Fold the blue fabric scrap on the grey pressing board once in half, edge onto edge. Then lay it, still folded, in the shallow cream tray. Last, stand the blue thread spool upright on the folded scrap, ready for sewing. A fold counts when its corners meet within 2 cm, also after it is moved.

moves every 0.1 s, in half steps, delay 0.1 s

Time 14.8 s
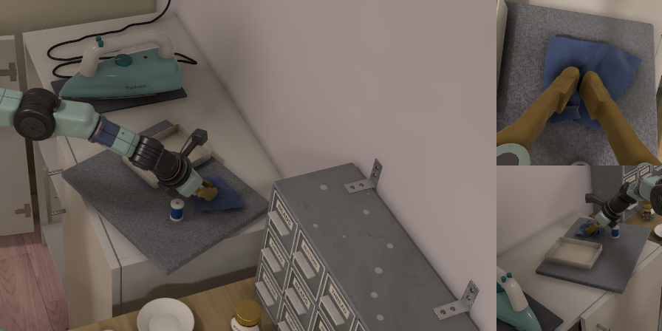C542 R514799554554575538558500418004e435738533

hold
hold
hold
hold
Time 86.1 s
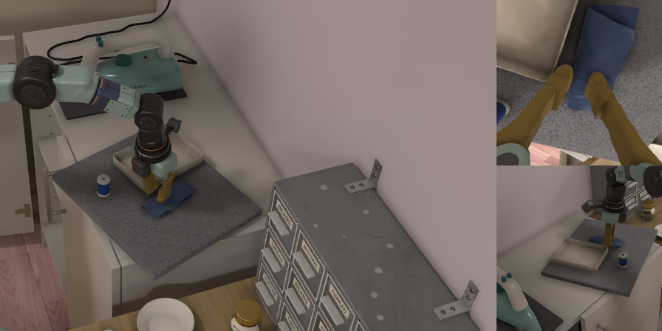C542 R488798548509599511576500435016e434725538

R500514500
R502504500500500500508
hold
R504502499
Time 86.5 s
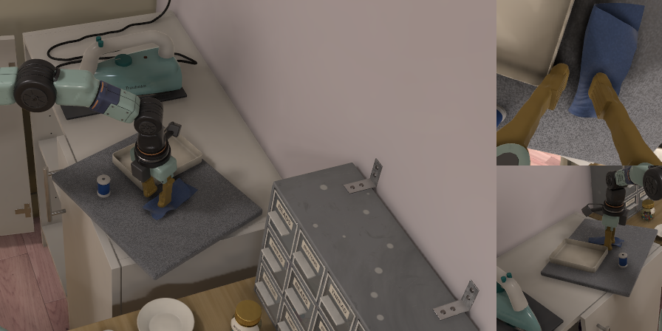C542 R488800548509599511576500435024e434726538

R506502499
R506502497
hold
R502500500
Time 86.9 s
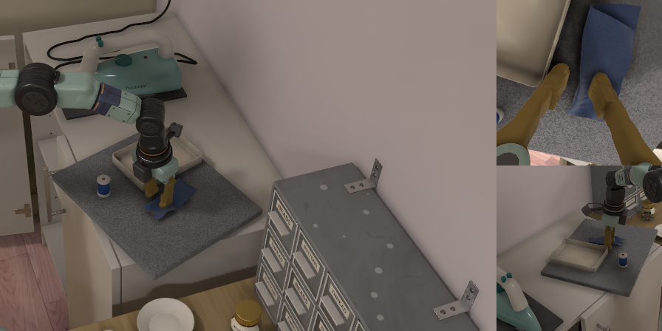C542 R489800548509599511576500435024e435728538

hold
R502502500
hold
hold
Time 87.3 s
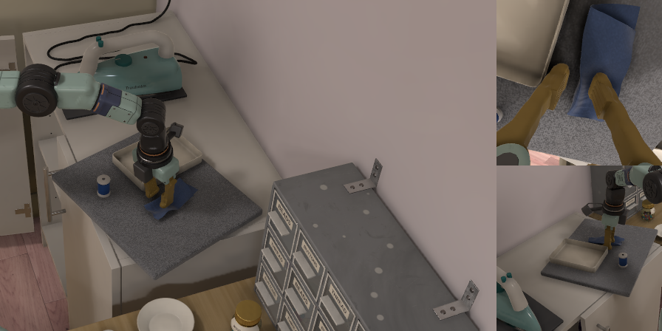C542 R489800548509599511576500435024e435729538

hold
R500500500500500500494
hold
hold
hold
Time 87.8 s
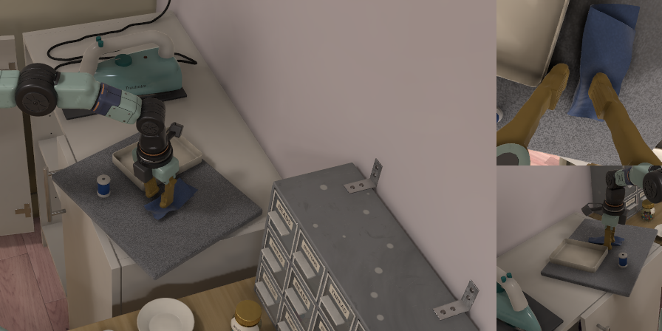C542 R489800548509599511576500435023e435728538

R502502500500500500494
R504502497
R505500495500500500495
R505502495
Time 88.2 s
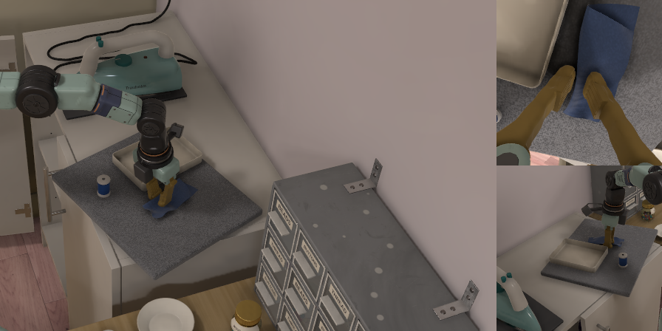C542 R489800548509599511576500435012e435730538

hold
hold
hold
R500500500500500500495
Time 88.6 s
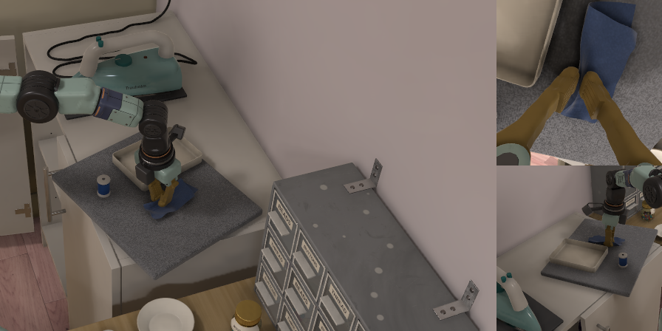C542 R490801547509599511576500435004e435732538

hold
hold
hold
hold
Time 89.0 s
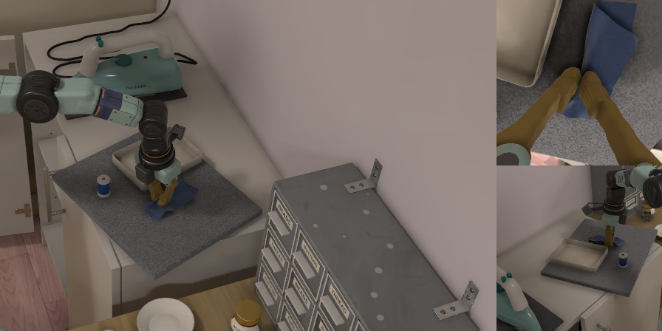C542 R490800547509599511576500435002e435732538

R500502502
hold
R500502500
hold
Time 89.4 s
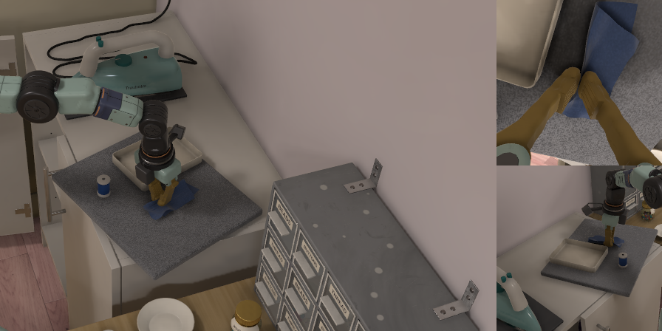C542 R490801547509599511576500435002e435732538

hold
R500494502491502498500
R501484506483504495500
R507476515480508491500
R512472522478512490500
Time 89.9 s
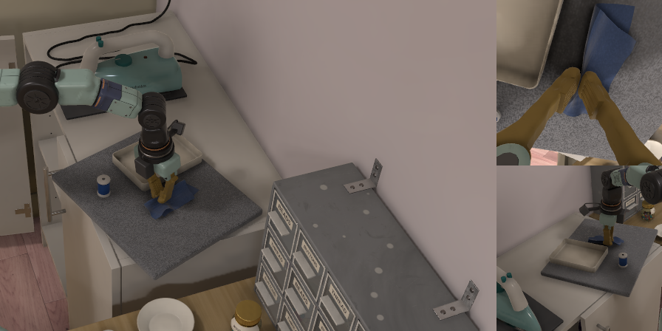C542 R490798548511599503574493433002e435729540

R515472528479512486500
R516476532483512483500
R514480532487510484500
R511486528490506488500
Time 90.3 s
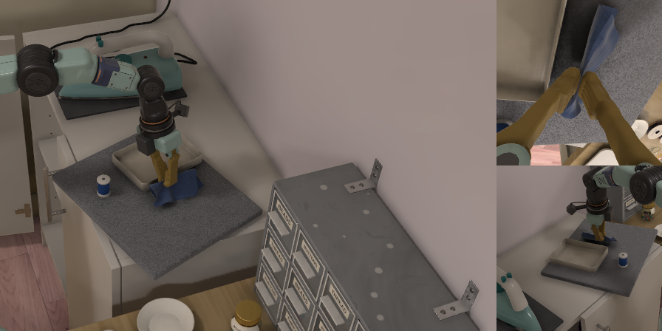C542 R493793554521597488566476429002e433725548

R505492517495504493500
R503498508
hold
hold
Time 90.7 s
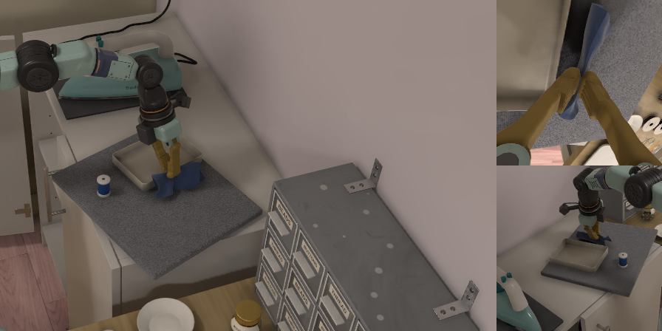C542 R494791557526595483563471428002e432726551

hold
hold
hold
hold
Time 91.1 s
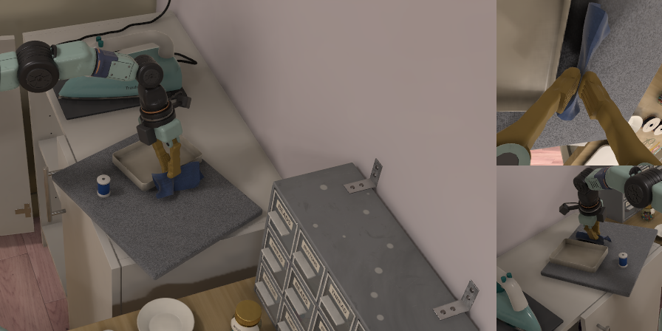C542 R494792557525595484564471429002e432726551

hold
R496496511
R494490521
R487490531
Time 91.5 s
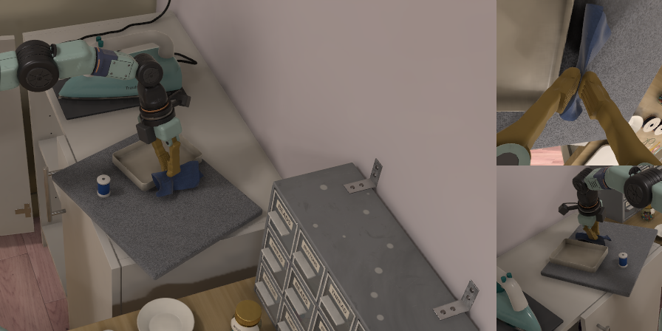C542 R494791559525595484564471429002e432726552

R480494536498500502500
R473502540497500505500
R469510540495500505500
R466518537497500507500
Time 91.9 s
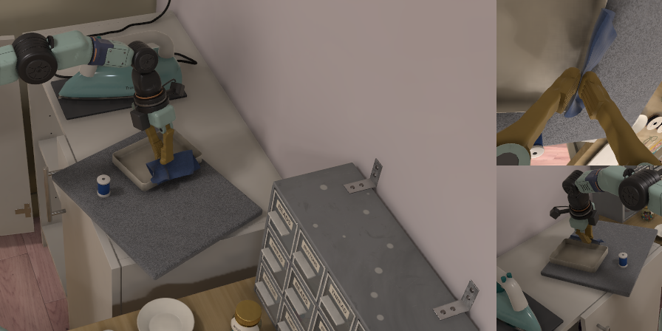C542 R489790566524595482564470429002e430725556

R468522534499500508500
R471524530503500508500
R474524527503500508500
R480522522505500507500
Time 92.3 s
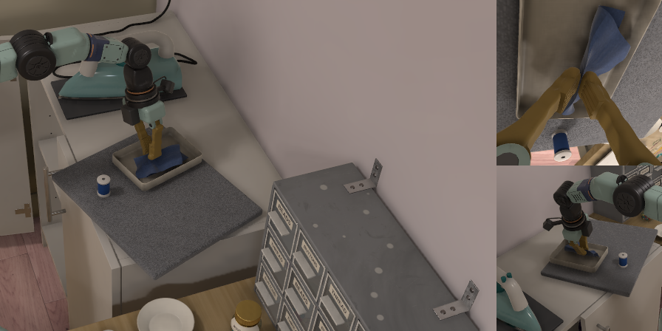C542 R483795573519596481565473429002e428727560

R485520517507500507500
R493512507
hold
R500500500
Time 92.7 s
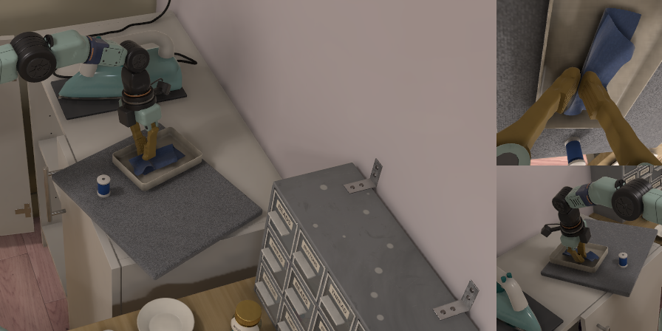C542 R480798576516598485566478428002e428728561

hold
hold
hold
hold
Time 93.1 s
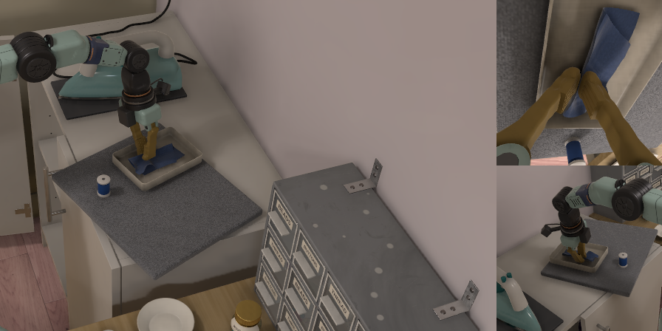C542 R480798576516598485566478428002e428728561

hold
hold
hold
hold
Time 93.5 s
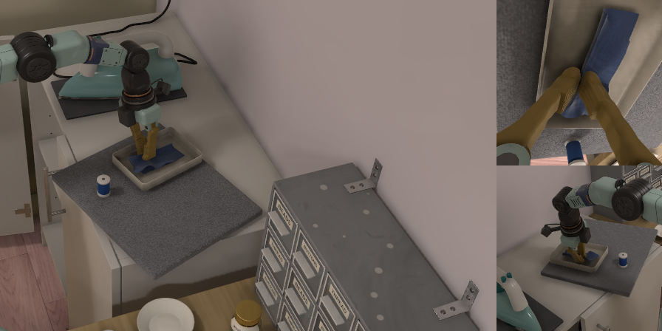C542 R480798576516598485566478428002e428728561

hold
hold
hold
hold
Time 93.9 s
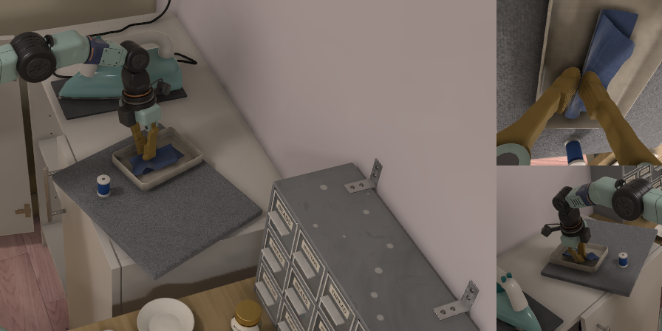C542 R480798576516598485566478428002e428728561

hold
hold
hold
hold
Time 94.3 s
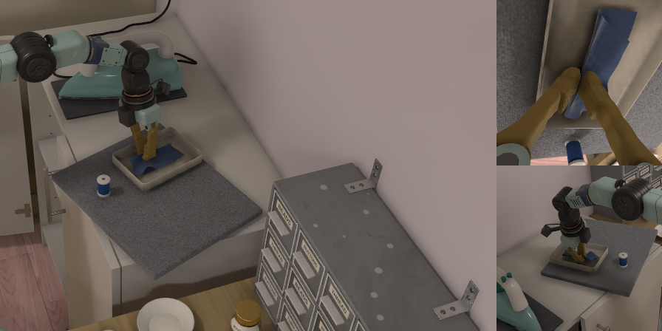C542 R480798576516598485566478428002e428728561

R500498500500500500516
R498496500
R498494502
R498494502
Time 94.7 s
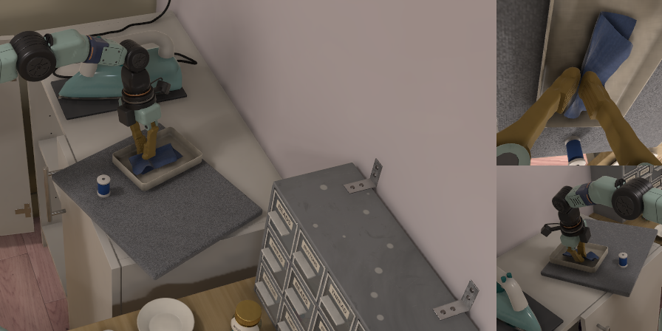C542 R480798577516598485566478428002e428728561

R498496502
R498492500
R498476500
R500460500
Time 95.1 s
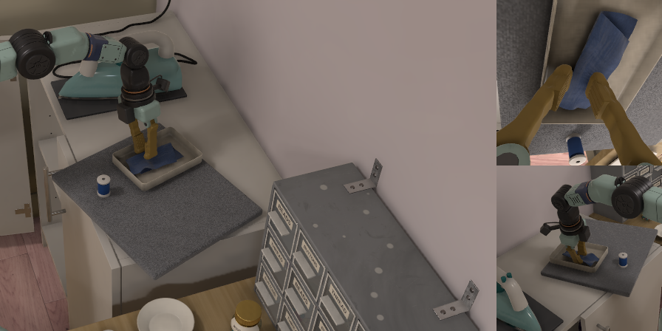C542 R480796577516598485566478428018e427727562

R502454498502500502500
R503458495503500504500
R501474496
R500492498
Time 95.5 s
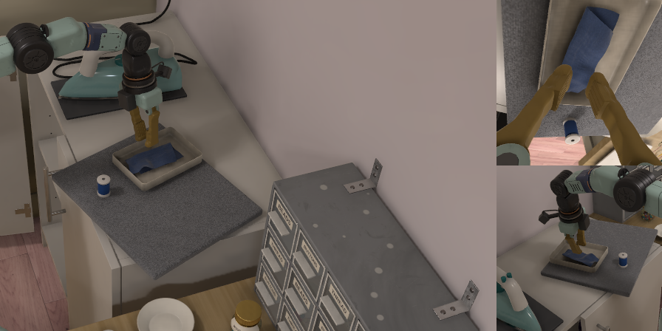C542 R480787577514598486567480428018e427723561

hold
hold
R515508493505504493500
R532516486510510488500
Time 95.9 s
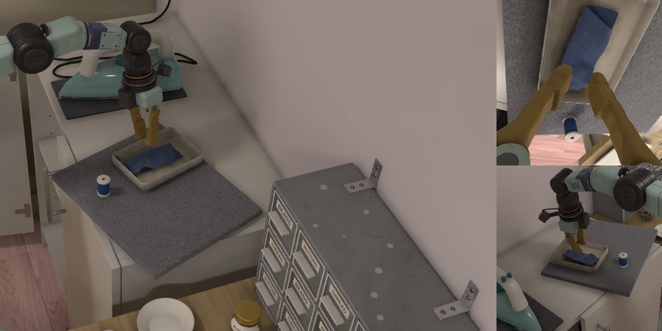C542 R480787576515598486566480428018e427723560

R543522482515514483500
R547526481517516481500
R536532485512512486500
R519536492506506491500
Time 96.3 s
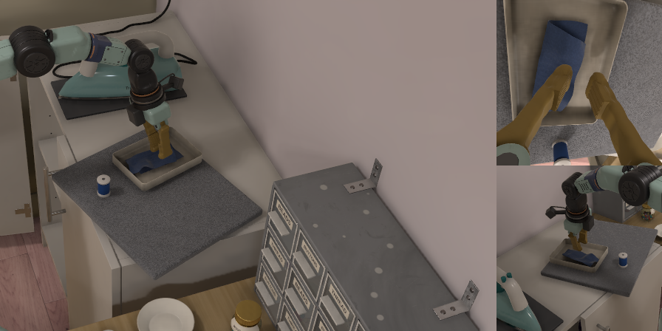C542 R489792573525597494556481420018e429722557

R508524501
R502508502
hold
hold
R500502500
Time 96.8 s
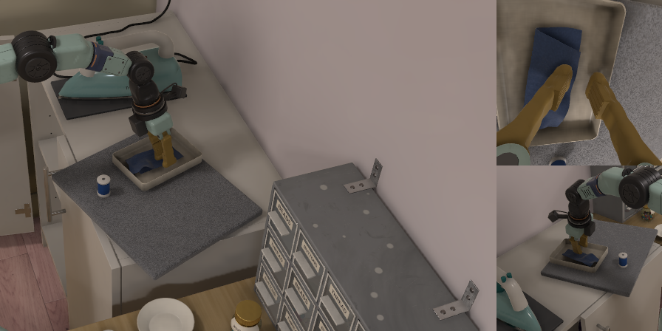C542 R490796572527596495555480419018e430724556

R500504500
R500506500
R500506500
R500508500
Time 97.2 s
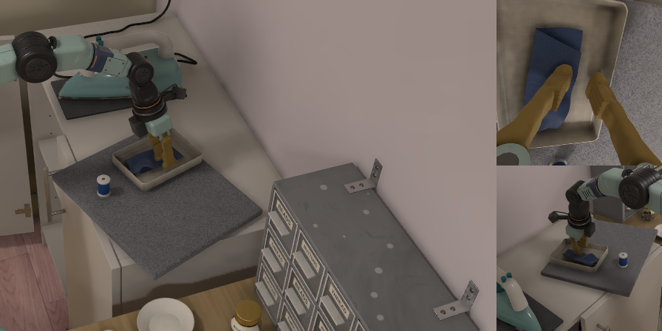C542 R490797572528596495555480419018e430724556

R500508498
R500508498
R500506500
R500500500
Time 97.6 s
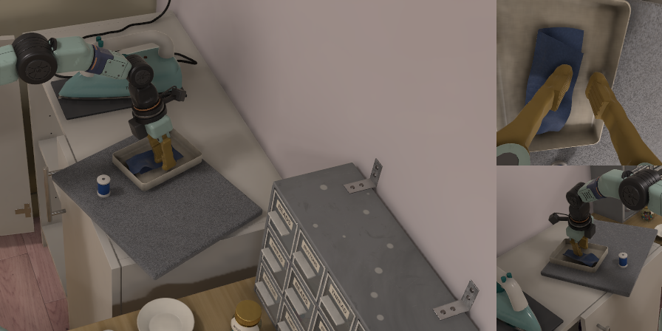C542 R490798572528596496555480419018e430725556

hold
hold
hold
hold
hold
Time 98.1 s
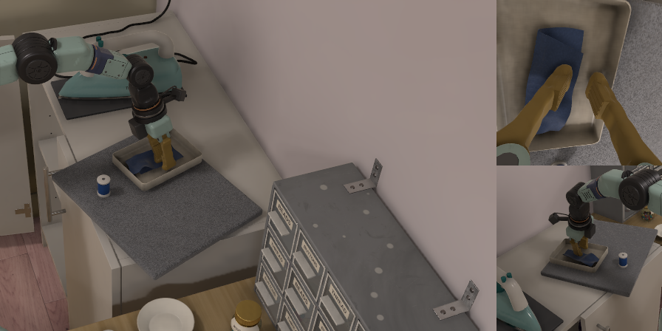C542 R490798572527596495555480419018e430725556

hold
R502500502
R505500503
R507500505
R507502505
R505500503
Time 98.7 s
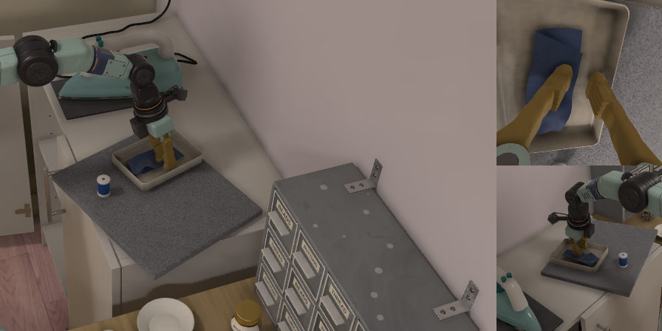C542 R491798573527596495555480419018e430727556

R502500502
hold
hold
R503484504
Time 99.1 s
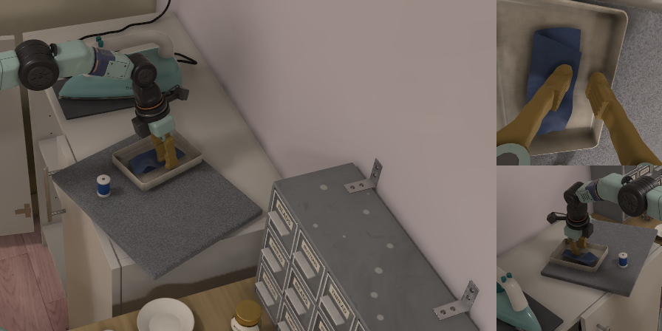C542 R492798573527596495555480419018e430729556

R506468509502502498500
R510472531506508491500
R513488548511512484500
R510506543510510486500
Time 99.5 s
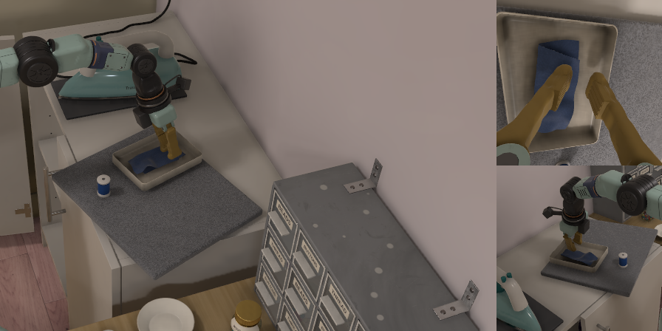C542 R493793578532595497551481416018e430728557

R505516528507504493500
R501522514504502497500
R499520508502500498500
R501512504
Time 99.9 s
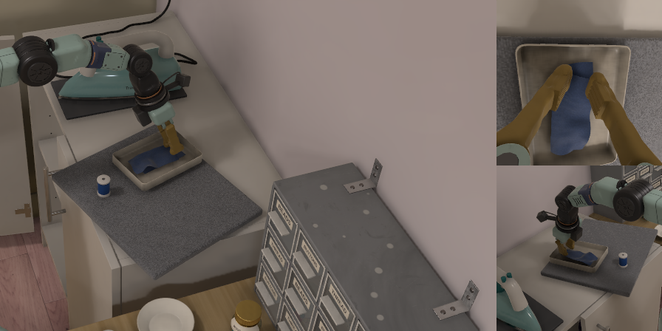C542 R494797583536593500547482414018e429730560

hold
R500500500
hold
hold
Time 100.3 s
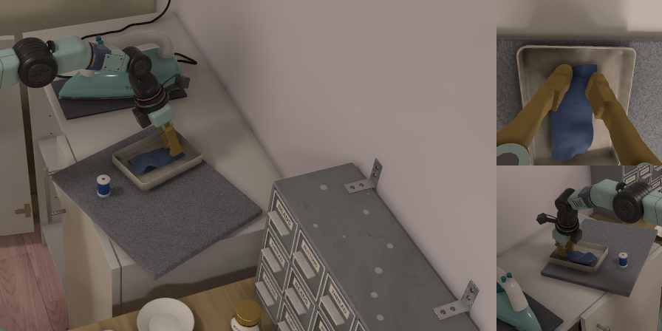C542 R494798583537593500547481414018e429731560

hold
R500478498
R497458496500500502500
R481454487496498511500
R461460477489496520500
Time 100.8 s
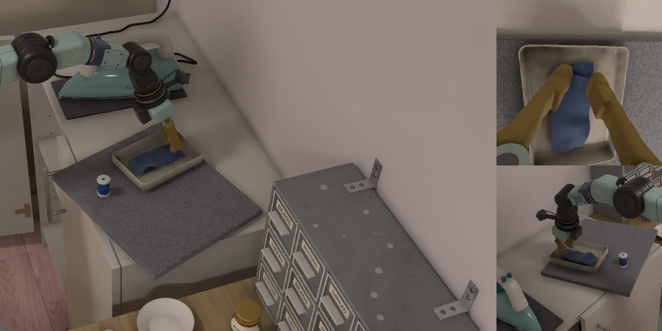C542 R494794583536593500547482414018e428727560

R448472469487494527500
R443484466485494531500
R449492469487496529500
R463494476490496522500
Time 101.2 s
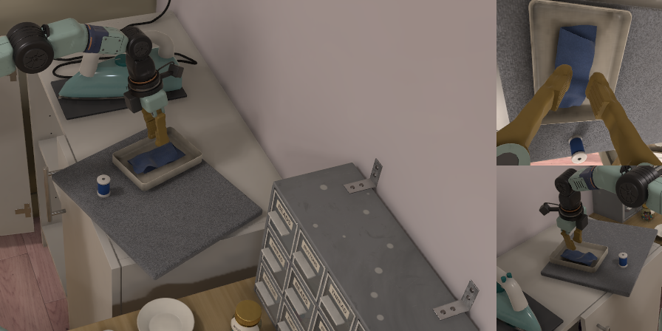C542 R485787577520598493553483417018e428722559

R479498488
R491500496
hold
hold
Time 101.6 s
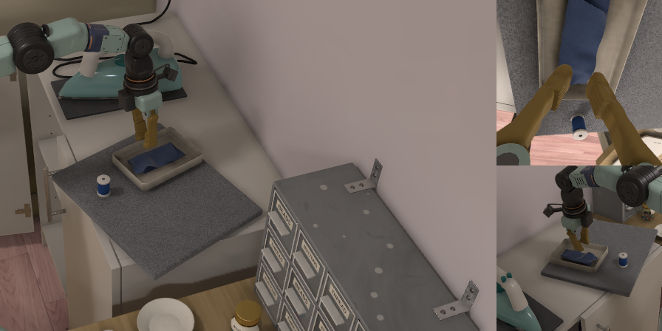C542 R480786574511599489556485419018e428721558

R500502500500500502500
hold
hold
hold
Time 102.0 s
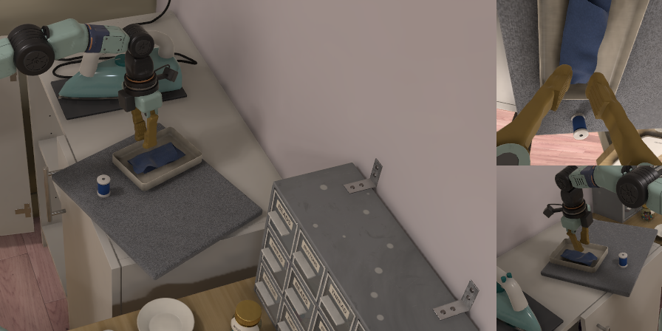C542 R480786574510599489556485419018e428722558

R511502506507500495503
R525508516516502489506
R541512525525502483500
R549516532531502480508
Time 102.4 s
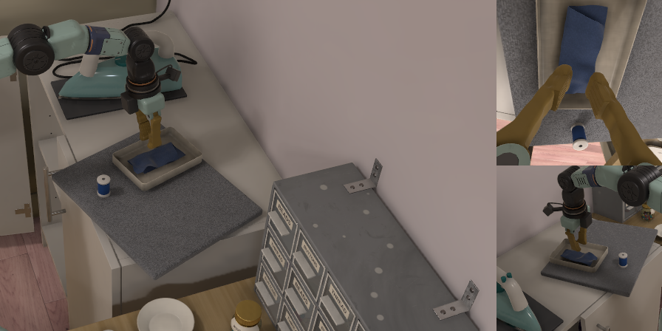C542 R483788577515599497555489417018e428721557

R549522532531502480500
R544526529529502480500
R530532519518502487500
R514536508507500495500
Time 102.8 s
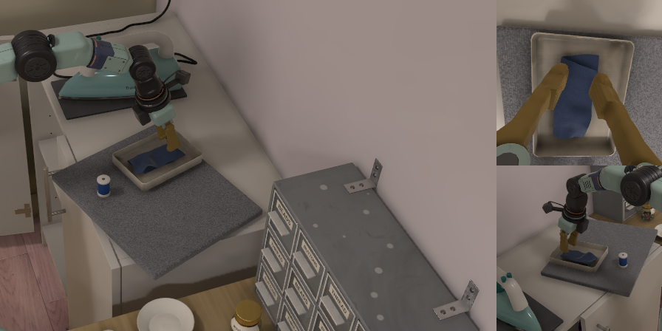C542 R492793583528595517553499415026e430723555

R505524503
R502510500502500498500
R500502500
hold
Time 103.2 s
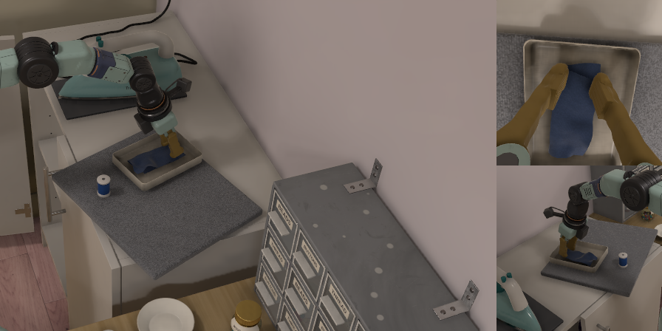C542 R493797583530594518553500415026e431726555

hold
hold
R500504500
R500506500
R500508500
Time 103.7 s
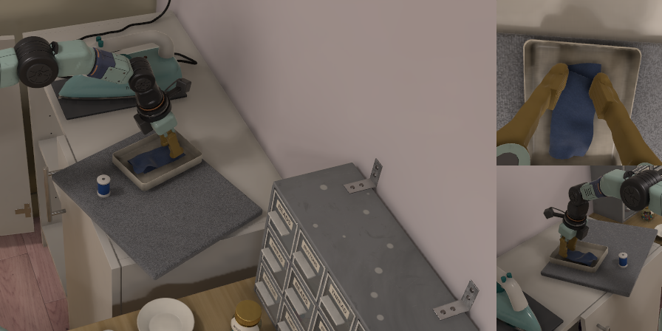C542 R493797583530594518553500415026e431726555

R500508500
R500506500
R500506500
R500508500
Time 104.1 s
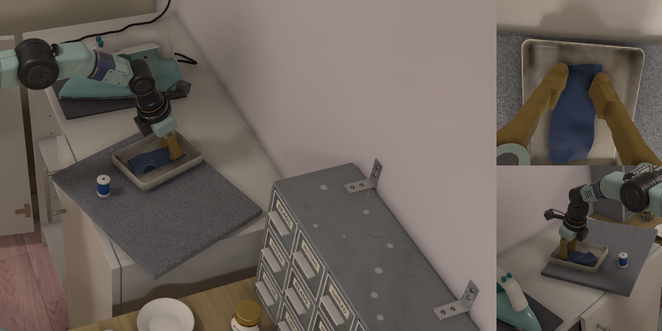C542 R493799583530594518553500415026e431727555

R500500500
hold
hold
hold
